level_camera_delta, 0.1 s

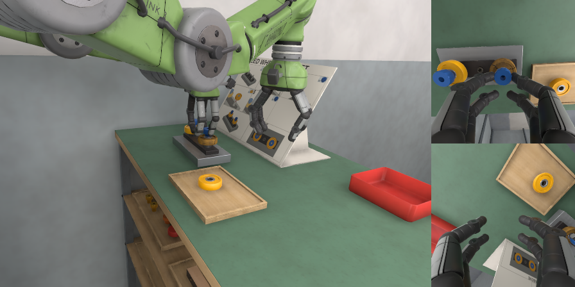R 144 183 623, 0 100 0, -90 0 44, 55, tips 18 -36 147, 18 35 147, -18 35 147, -18 -35 147. L -26 234 768, 0 100 0, 39 0 -92, 23, tips 18 19 147, 18 -20 147, -18 -15 145, -18 15 145. Base. Camera 323, 2 33 94, 100 -5 0

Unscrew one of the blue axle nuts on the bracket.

R500500500500500500501t500500500i500500500m500500500r500500500 L504500495500457500483t500471485i500540477m500533480r500467480 B500500500
